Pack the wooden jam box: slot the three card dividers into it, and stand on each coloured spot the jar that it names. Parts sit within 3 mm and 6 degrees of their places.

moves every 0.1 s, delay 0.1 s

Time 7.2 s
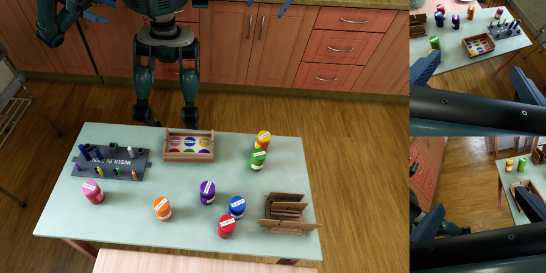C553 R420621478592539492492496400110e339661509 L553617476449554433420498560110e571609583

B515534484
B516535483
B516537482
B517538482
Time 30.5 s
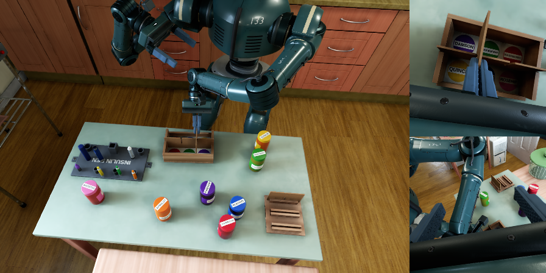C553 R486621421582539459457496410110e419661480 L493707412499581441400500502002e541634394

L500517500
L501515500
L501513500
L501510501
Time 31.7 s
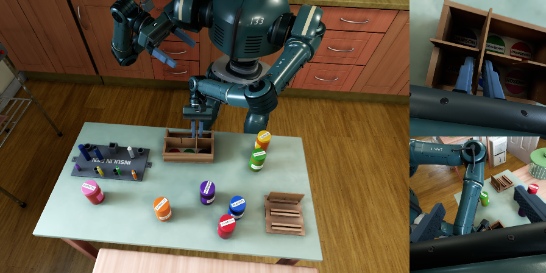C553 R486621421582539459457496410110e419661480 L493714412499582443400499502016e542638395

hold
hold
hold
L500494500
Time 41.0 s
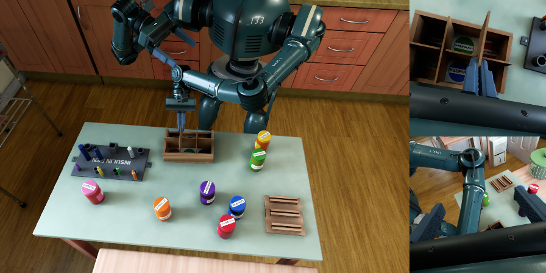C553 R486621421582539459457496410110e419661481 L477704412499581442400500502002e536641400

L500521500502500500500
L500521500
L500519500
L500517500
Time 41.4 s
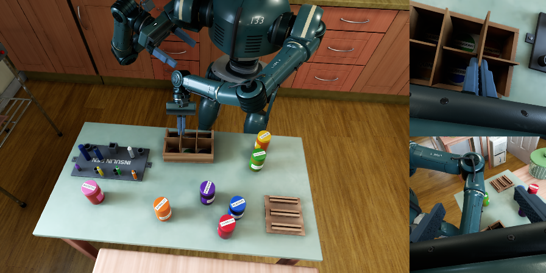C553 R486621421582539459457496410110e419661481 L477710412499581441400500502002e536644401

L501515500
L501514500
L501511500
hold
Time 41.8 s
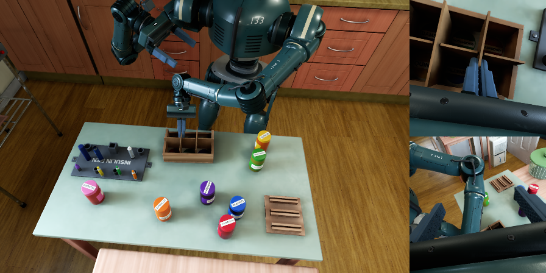C553 R486621421582539459457496410110e419661481 L477713412498581441400500502002e536646402

hold
L501506501502500499514
hold
hold
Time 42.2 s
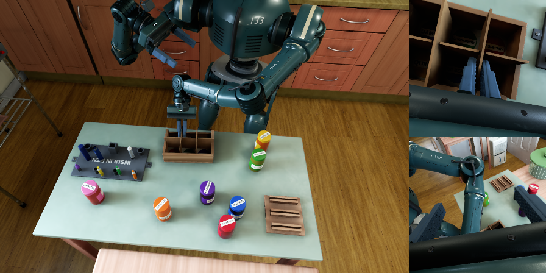C553 R486621421582539459457496410110e419661480 L477714412499582442400500503016e536646402

hold
hold
hold
L499494500
L500486499
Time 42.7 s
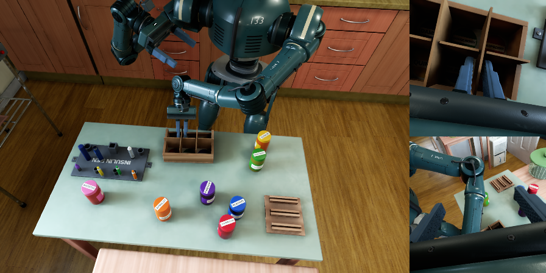C553 R486621421582539459457496410110e419661480 L477714412499582443400500502016e536646402

L500476499
L500472497500500500484
L500480489
L500492482
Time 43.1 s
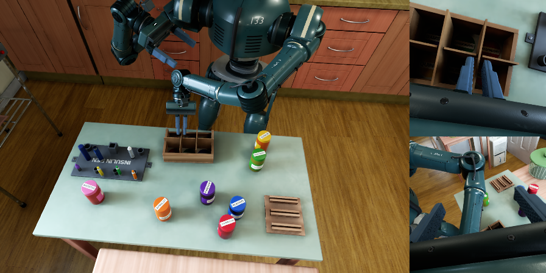C553 R486621421582539459457496410110e419661480 L477706412499582443400500502010e537642400

L500503484
L500509492
L500511498
L500508499
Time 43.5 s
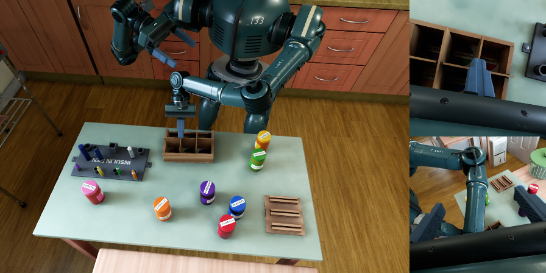C553 R486621421582539459457496410110e419661480 L477706406499582443400501502000e539641398

L500508499
L500510499
hold
L501508499501500500500
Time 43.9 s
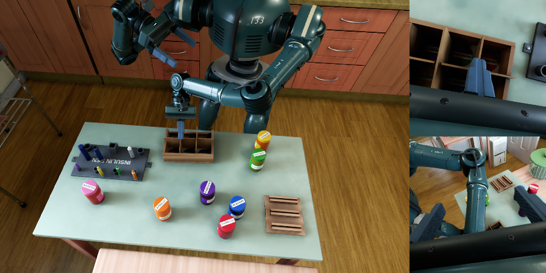C553 R486621421582539459457496410110e419661481 L477707406499582442400500502000e539642398

L501506499
hold
L501505499
L501500499
L502495499
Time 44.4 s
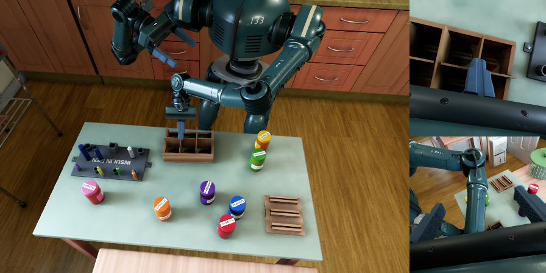C553 R486621421582539459457496410110e419661481 L477707406498582443400500502000e539642398

L510489499
L518487500
L526491500
L529498501
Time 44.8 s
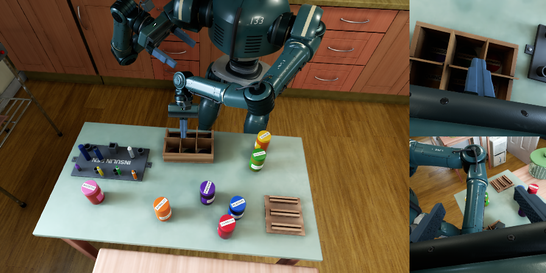C553 R486621421582539459457496410110e419661480 L481704406499582443400500502000e542640395

L527502500
L521505500
L513508500
L505510500
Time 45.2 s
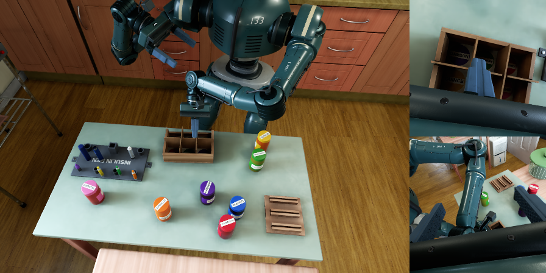C553 R486621421582539459457496410110e419661480 L493704406498582443400500503000e549641390

L500509499
L499508499
L500508499
L500509499
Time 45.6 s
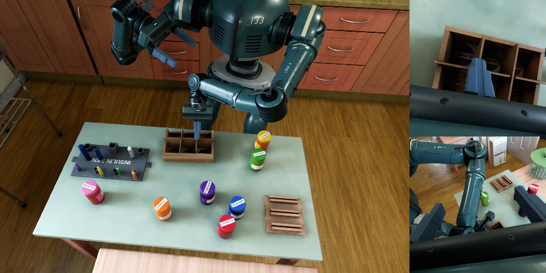C553 R486621421582539459457496410110e419661481 L493707406498582443400500502000e549642390

L500508499
hold
hold
L501501499
L501493498501501500540
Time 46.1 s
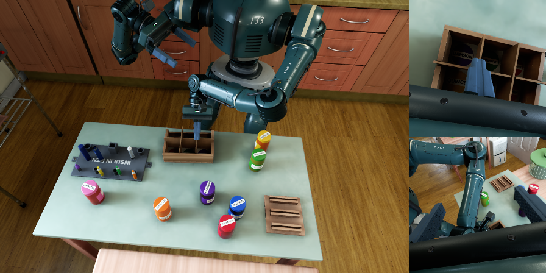C553 R486621421582539459457496410110e419661481 L493707406498582442400500502000e549642391

L502480492501503500540e509484491
L505468485502505500540e517475486
L510470471503508500540e533473480
L514478459504510500540e544475479
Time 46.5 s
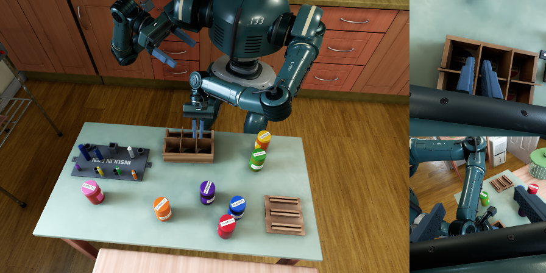C553 R486621421582539459457496410110e419661480 L494698401495583445400500508022e557634385

L517487452504510500540
L517492451504510500540
L517496450504510500500
L517498450504511500500
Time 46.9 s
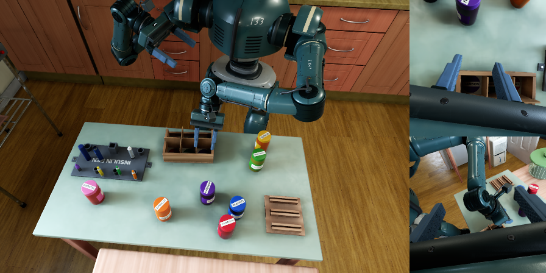C553 R486621421582539459457496410110e419661480 L501693382488586451402499522058e578628379

L517499450501512501500
L516499452497513503500
L515500454493514504500
L514500455491515505500e536500504
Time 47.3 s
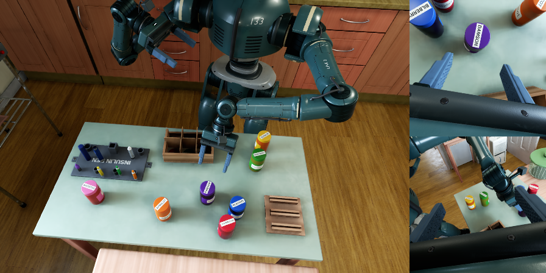C553 R486621421582539459457496410110e419661480 L508693361477586454408497539075e595627379

L513500456491515506500e534498505
L513500455490516506500
L513502455490516506500
L513503457490515506500
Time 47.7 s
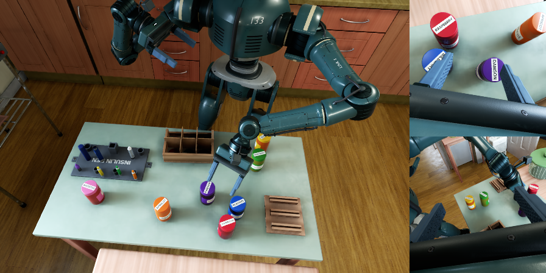C553 R486621421582539459457496410110e419661480 L514693342460577450419497559075e608627381

L512505461491514506500
L510506466492513505500
L507506475494509503500
L504504485496506502500
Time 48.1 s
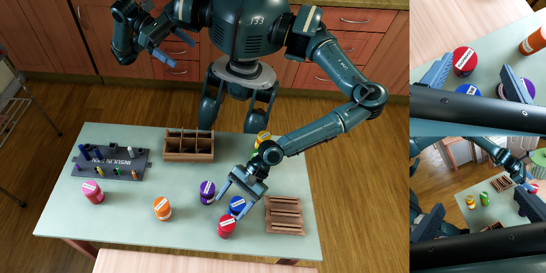C553 R486621421582539459457496410110e419661480 L519696327445568451433499574075e612629382

L501502494
hold
hold
L498503498
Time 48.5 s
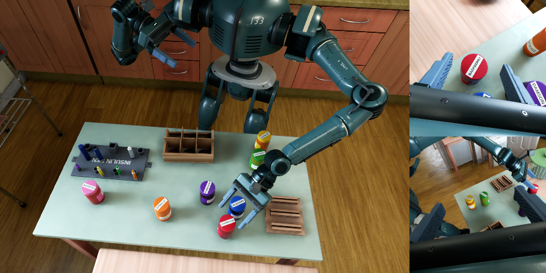C553 R486621421582539459457496410110e419661480 L520696324443566451435500576075e612629382

L496508497e493501498
L495514495
L496517495
L497520497
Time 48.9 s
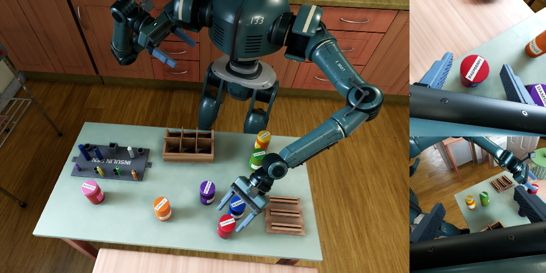C553 R486621421582539459457496410110e419661480 L518701323443566451435500576075e609631381

L499518498
L500513500
L500507500500500500460
L500504500500500500460
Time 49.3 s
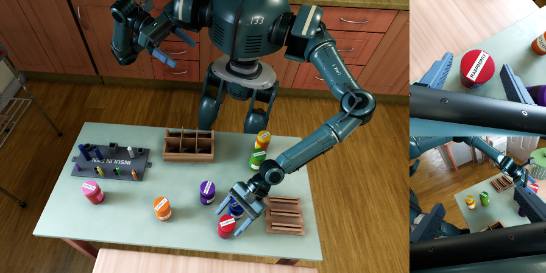C553 R486621421582539459457496410110e419661480 L518707322443566451435500576070e607635382

L500503500500500500460
L501502500500500500460
L500501500500500500460
L500501500500500500490
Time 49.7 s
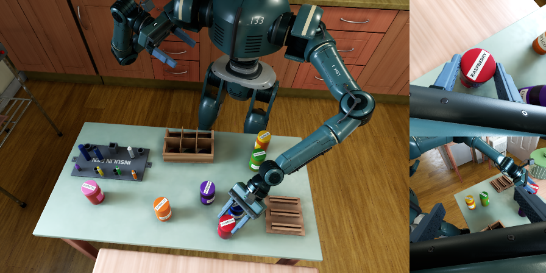C553 R486621421582539459457496410110e419661480 L518708322443566451435500576051e607636382

L500501500500500500490
L500501500500500500490
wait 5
L501495500
L500487500
L499472500500503501500e503476498
Re501501498 L498459502500506501500e502460498
L498449504499509500500e505456501
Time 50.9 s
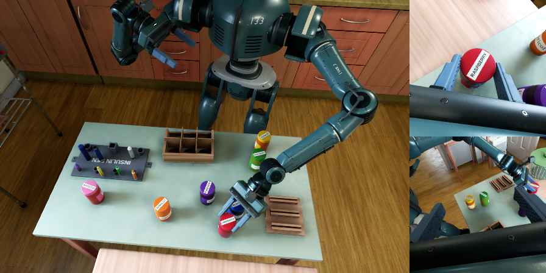C553 R486621421582539459457496410110e419661480 L518701322441566453437499578051e608627381

L496445507499510500500e509464504
L494447513499510500500
L491450520500511500500
L486465532500511500500
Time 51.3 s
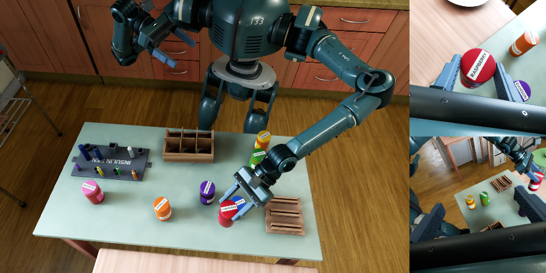C553 R486621421582539459457496410110e419661480 L516680327436566461449500586051e613615383

L482481544500511501500
L480494551500510501500
L480497552500510500500e496492500
L479499553500511500500e494492499
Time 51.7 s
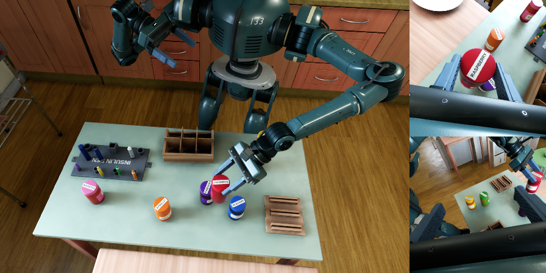C553 R486621421582539459457496410110e419661480 L509672345430566472462500593051e614611384

L479499553500511500500e492496498
L479500554500510501500e490500497
L480499553500510501500e489502496
L480499554500511500500e486502495
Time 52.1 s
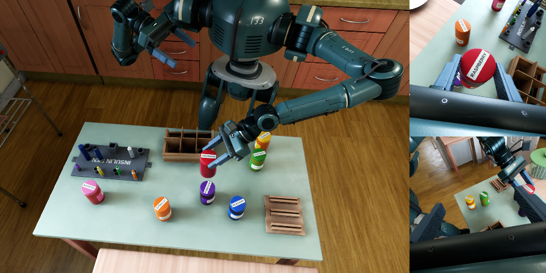C553 R486621421582539459457496410110e419661480 L500672366427566482476500597051e610611383

L480501553500511500500e482503495
L480507551500510500500
L482513548500510500500
L485521541500510500500
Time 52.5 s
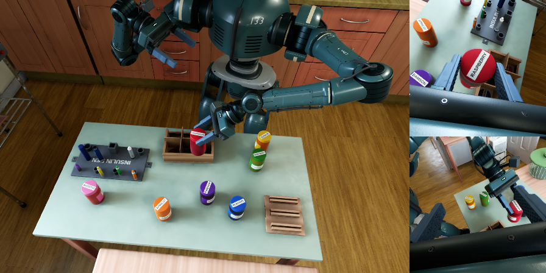C553 R486621421582539459457496410110e419661480 L491674388425566493491500600051e602614380

L489526532500508501500
L493523521501506501500
L496515512501504500500e490509499
L499507505
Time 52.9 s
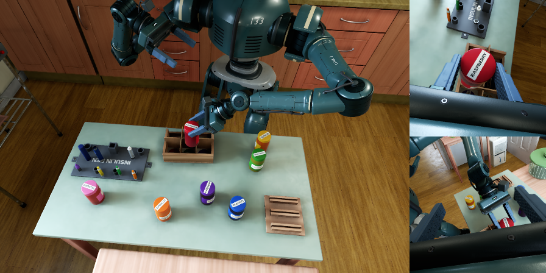C553 R486621421582539459457496410110e419661480 L487684400425566501502500600051e596623379

hold
hold
hold
L494499500
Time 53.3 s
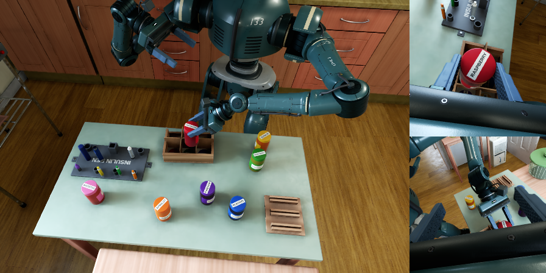C553 R486621421582539459457496410110e419662480 L487685401425566502502500600051e596623379

L487499500
L477499500
L470500500
L468501500e469499500
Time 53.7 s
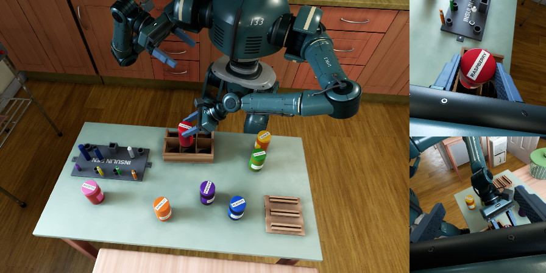C553 R486621421582539459457496410110e419662480 L478685401425566502503500600051e587623378

L471502500e472500501
L479503500e479503502
L487507501e487508501
L494511500e494508501
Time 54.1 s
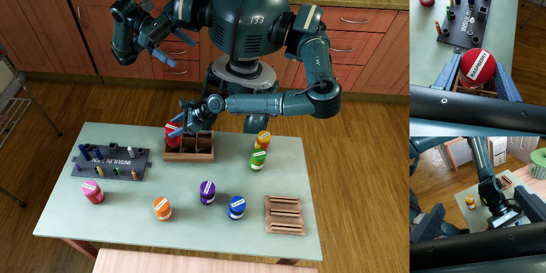C553 R486621421582539459457496410110e419662480 L469687401425566502502500600051e578625379

L498514499
L501520500
L501524500
L500527500
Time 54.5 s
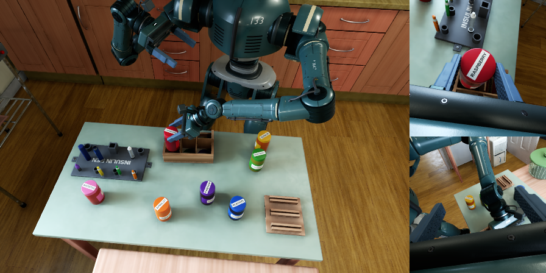C553 R486621421582539459457496410110e419661480 L468695401425566502502500600051e577631379

L500526500
L500520501e500515502
L501514500e498510502
L500510500e500506501
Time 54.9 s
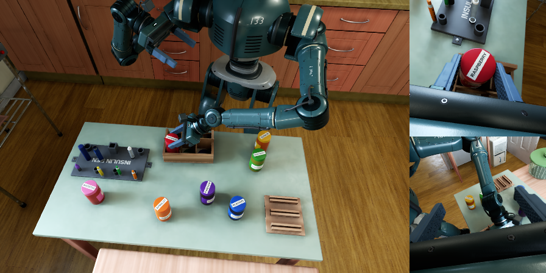C553 R486621421582539459457496410110e419661480 L468704401425566502503500600051e576638380

L500507500e500506501
L500503500e499504501
Le501501500
hold
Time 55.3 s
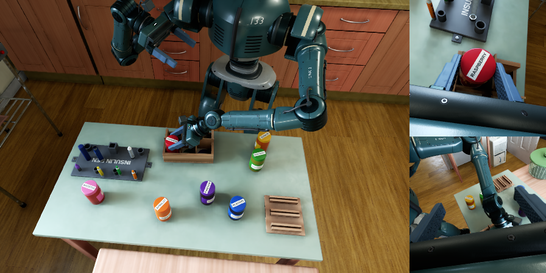C553 R486621421582539459457496410110e419661480 L468706401425566502503500600051e576640381

hold
L501502500500500500510
hold
L500501500
hold
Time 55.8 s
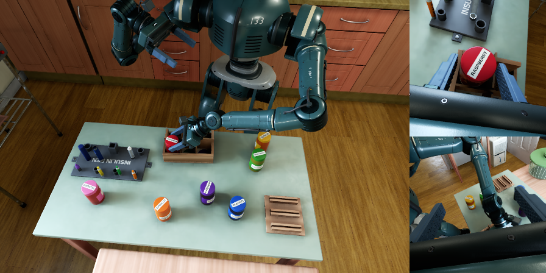C553 R486621421582539459457496410110e419661480 L468706401425566502503500600061e576641381

hold
hold
R500500500500500500466 L500494500
L500486500500500500515
L500473499500498500500
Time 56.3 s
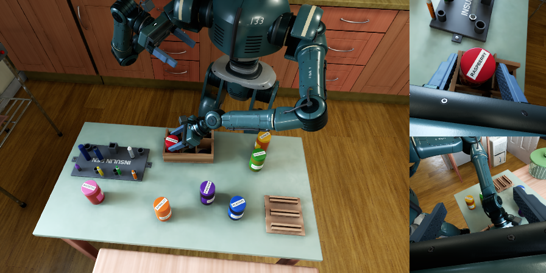C553 R486621421582539459457496410096e419661480 L468704401425566502503500600064e576639380

L502461498500496500500e504473496
L507453496500493500500e509471496
R501501500 L514451492500491500500e518471496
R504504499 L525455487500489500500e527476498
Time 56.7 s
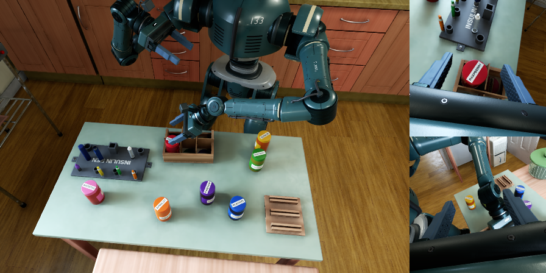C553 R486621421582539459457496410076e419661480 L471686399425566495493500600076e581628379

R509509498501500501500 L533460483500488500500e536480499
R518519497502499503500 L540469480500488500500e543482501
R527528495502499504500 L545476478500488500500e545486505
R533534494502499505500 L548483477499488500500e548491508
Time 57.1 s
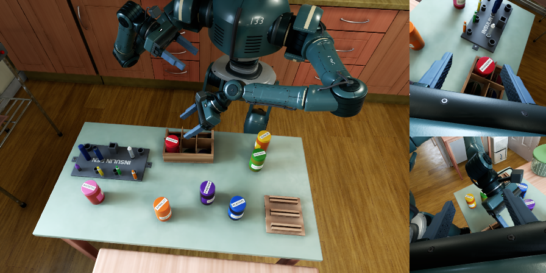C553 R493628420581543461458496409076e422664479 L487671391427565482476500597076e598620379

R536538494503499505500 L549489477500488500500e552496511
R538539493503499505500 L550492475500488500500e553498515
R538539493503499505500 L551496475500488500500e551500519
R538540493503498505500 L552499475500488500500e551502524
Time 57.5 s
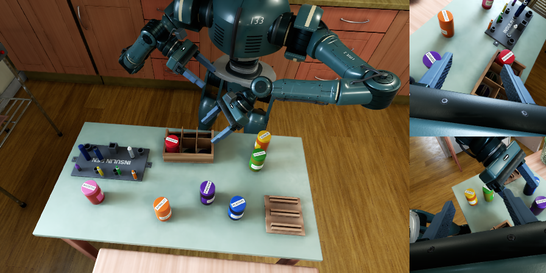C553 R508644417579550464460497408076e428670475 L508668381431565469460500592076e619619385

R537539493503498505500 L551499476500488500500e549504527
R536539493503499505500 L551500476500488500500e544506530
R536538493502499505500 L551500476499488500500e544505533
R537539494502499505500 L551501476500488500500
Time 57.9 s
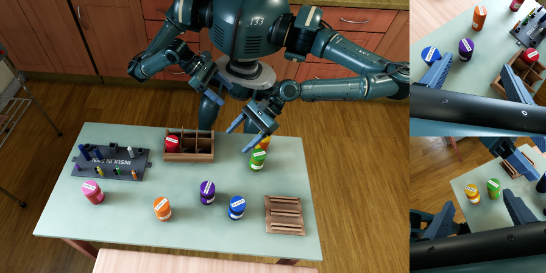C553 R524660414576557468462498407076e436676469 L530668371437565458445500583076e639621398

R538540494503499506500 L552501475500488500500
R537539493503499506500 L552502475500488500500
R537539493503499505500 L552503476500488500500
R537539493503499505500 L551503476500488500500
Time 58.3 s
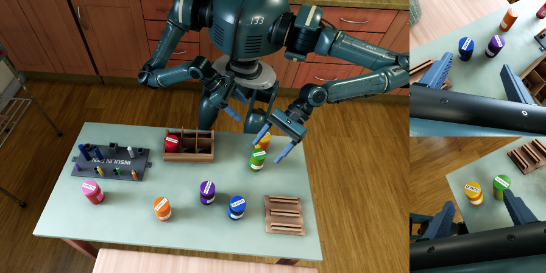C553 R540677412572564472464499407076e447681464 L551668361444565448431500573076e653625414

R536539494503499505500 L551505476500488500500
R534536494503499505500 L548507478500489500500
R530531495502499504500 L542508481500490500500
R522522496501499503500 L530507486500493500500
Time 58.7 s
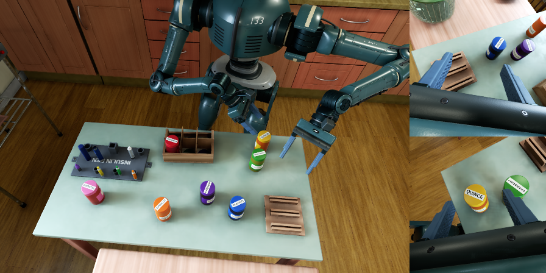C553 R554692410568570476466500406076e459684460 L571671352453565440421499561076e659627427

R513514498e513505499 L518506492500495499500
R505506499e507504501 L508503496
hold
R500500500500500500500 L500500500
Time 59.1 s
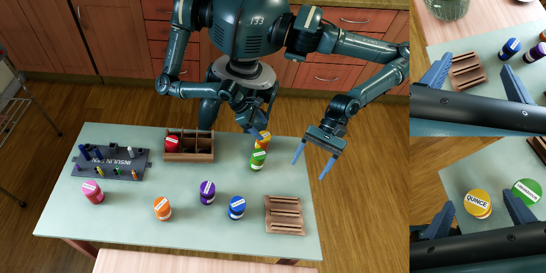C553 R558696409567571476467500406076e462685460 L576672350456565438418500557076e660627429

R500500500
hold
R502503500
R505507501
R509514502
R509518501
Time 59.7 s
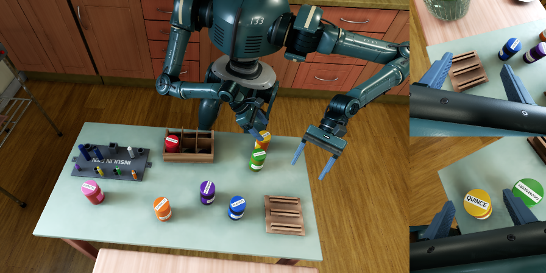C553 R559698409567571476467500406076e464686460 L576673350456565438418500557076e660627429

R506521501
R502519500
R500514500
R500508500500500500460
